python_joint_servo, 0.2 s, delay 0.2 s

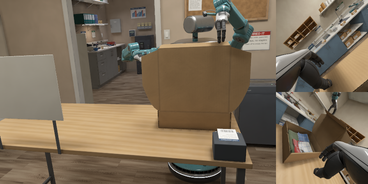R joints 118 106 -88 138 105 -55 -5, 374 -311 242, 21 16 -96, 76 59 26, 36, tips 15 22 124, 21 72 125, 4 72 125. L joints 123 11 -65 50 60 -89 34, 668 121 457, 17 -1 -99, -99 0 -17, 55, tips 15 -12 124, 21 -82 125, 4 -82 125. Torso joints 257. Base. Camera 1844 25 536, -93 -25 -27, -24 97 -7
right.servo_j([2.055, 1.856, -1.534, 2.411, 1.839, -0.952, -0.087])
right.gripper.move(0.036)
right.move_thumb(0.015, 0.022, 0.124)
right.move_index(0.021, 0.072, 0.125)
right.move_middle(0.004, 0.072, 0.125)
left.servo_j([2.142, 0.195, -1.130, 0.878, 1.043, -1.559, 0.598])
left.gripper.move(0.055)
left.move_thumb(0.015, -0.012, 0.124)
left.move_index(0.021, -0.082, 0.125)
left.move_middle(0.004, -0.082, 0.125)
torso.move(0.257)
base.move(0.000, 0.000, 0.000)

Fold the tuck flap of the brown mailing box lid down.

right.servo_j([2.054, 1.854, -1.533, 2.410, 1.839, -0.952, -0.086])
left.servo_j([2.136, 0.130, -1.125, 0.722, 1.088, -1.613, 0.520])
left.gripper.move(0.050)
left.move_thumb(0.015, -0.016, 0.124)
left.move_index(0.021, -0.079, 0.125)
left.move_middle(0.004, -0.081, 0.125)
